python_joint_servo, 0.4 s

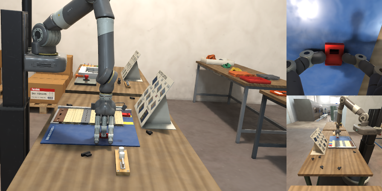R joints 39 50 -11 117 26 15 17, 354 -353 11, 0 -5 -100, -10 -99 5, 33, tips 0 -30 158, 30 123 158, 0 27 160, -30 121 160. Torso joints 907. Base. Camera 202 -1706 541, 23 95 -23, 97 -22 9
arm.servo_j([0.675, 0.871, -0.199, 2.046, 0.462, 0.268, 0.289])
arm.gripper.move(0.033)
arm.move_thumb(0.000, -0.030, 0.158)
arm.move_index(0.030, 0.123, 0.158)
arm.move_middle(0.000, 0.027, 0.160)
arm.move_ring(-0.030, 0.121, 0.160)
torso.move(0.907)
base.move(0.000, 0.000, 0.000)

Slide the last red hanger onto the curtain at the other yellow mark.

arm.servo_j([0.675, 0.871, -0.200, 2.046, 0.461, 0.269, 0.289])
arm.gripper.move(0.017)
arm.move_thumb(0.000, -0.027, 0.157)
arm.move_index(0.030, 0.112, 0.167)
arm.move_middle(0.000, 0.022, 0.159)
arm.move_ring(-0.030, 0.116, 0.164)
